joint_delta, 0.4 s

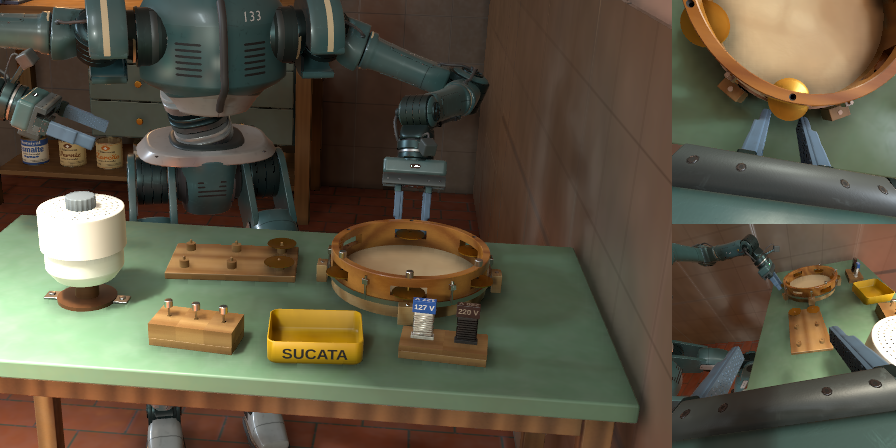R joints 40 97 -49 118 -19 53 -88, 367 -251 210, 21 91 -37, 98 -21 3, 110. L joints 41 64 -47 115 -118 71 23, 472 279 42, 40 -16 -90, -36 -93 1, 34. Torso joints 260. Base. Camera 1875 -270 612, -90 26 -35, 27 96 3

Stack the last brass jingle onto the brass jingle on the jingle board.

L501526512528518508512521 B500500500
